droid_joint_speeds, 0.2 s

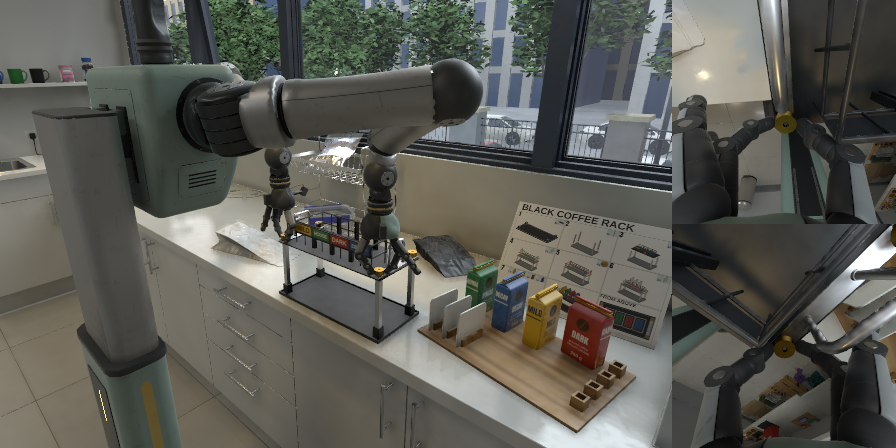R joints 105 57 -124 126 -68 -6 -163, 404 -282 204, 0 0 -100, 75 -67 0, 24, tips 0 -21 144, 23 87 141, 0 21 146, -23 89 140. L joints 102 21 -118 122 -63 -3 -90, 393 75 203, 0 -2 -100, -13 -99 2, 23, tips 0 22 144, 23 -89 140, 0 -18 145, -23 -87 141. Torso joints 871. Base. Camera -324 -874 661, 66 67 -34, 71 -71 -2

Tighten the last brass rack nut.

[0.01, -0.01, -0.01, 0.00, 0.00, 0.01, -0.33, 0.79, 0.000, 0.000, 0.000, 0.000, 0.000, 0.000, 0.000, 0.000, 0.000, 0.000, 0.000, 0.000, 0.02, -0.03, -0.01, 0.01, -0.01, -0.01, 0.38, 0.80, 0.000, 0.000, 0.000, 0.000, 0.000, 0.000, 0.000, -0.007, 0.002, 0.000, 0.000, 0.000, -0.001, 0.000, 0.000, 0.00]
